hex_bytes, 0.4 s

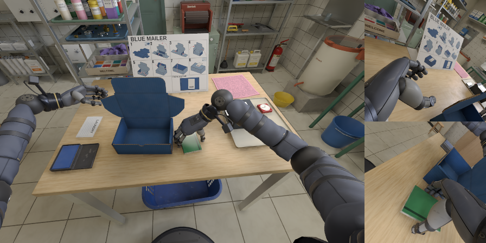R 35 519 354, 0 100 0, -97 0 -23, 88, tips 15 -5 124, 21 98 125, 4 98 125, -13 99 122, -28 99 105. L -343 399 498, 94 34 0, -1 0 -100, 56, tips 15 -11 124, 21 -82 126, 4 -82 125, -13 -82 122, -27 -85 109. Base. Camera 533, 0 74 67, 100 0 0

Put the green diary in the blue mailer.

8008008008008008003EF8018728078007868018017947FE8007958057FB7CF81980080080080080080069A800800800800800800800800800800800800800800800800800800
